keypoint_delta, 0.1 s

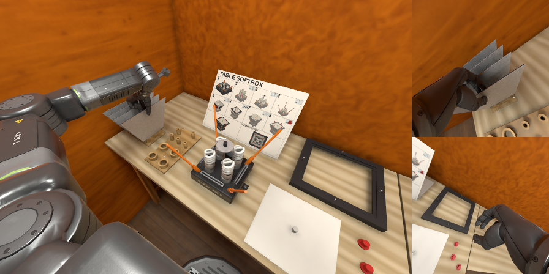R 439 253 145, 0 100 0, 72 0 70, 20, tips 15 29 124, 24 64 125, 6 64 125, -10 40 66, -21 40 59. L -277 425 590, 0 100 0, 81 0 -58, 13, tips 15 -32 124, 24 -60 126, 6 -60 126, -10 -40 66, -22 -39 59. Base. Head 30 43. Camera 1395, -1 71 71, 100 2 0

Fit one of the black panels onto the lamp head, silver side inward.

R500500500500500500500500500t500500500r500500500l500500499 L500500500493500505508500495t500496500i500506500m500506500r500500500l500500500 B500500500
